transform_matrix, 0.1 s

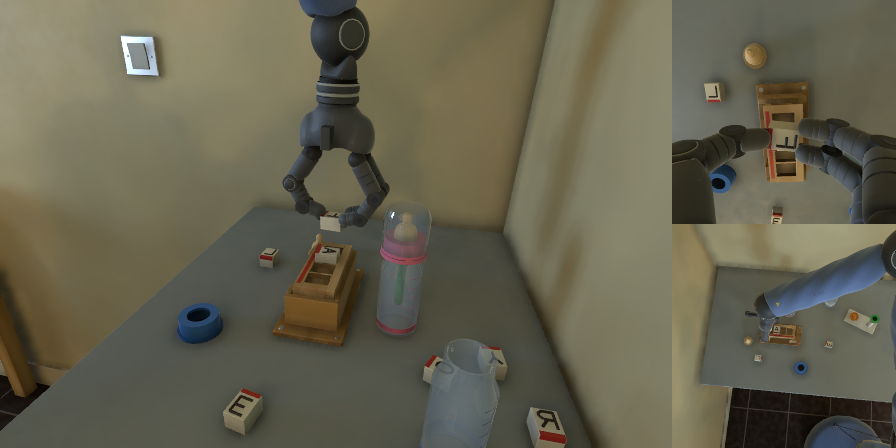R 644 -539 121, 1 1 -100, 7 -100 -1, 27, tips 0 -26 158, 15 24 159, -15 23 159. Base. Camera 123 -755 365, 85 34 -41, 39 -92 3
matrix: 0.997 0.072 0.006 0.644 0.072 -0.997 0.011 -0.539 0.007 -0.010 -1.000 0.121; gripper: 0.027; thumb: 0.000 -0.026 0.158; index: 0.015 0.024 0.159; middle: -0.015 0.023 0.159
base: 0.000 0.000 0.000

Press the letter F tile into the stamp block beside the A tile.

matrix: 0.984 0.176 -0.004 0.639 0.176 -0.984 0.010 -0.539 -0.003 -0.010 -1.000 0.102; gripper: 0.012; thumb: 0.000 -0.005 0.147; index: 0.015 0.007 0.152; middle: -0.015 0.007 0.151
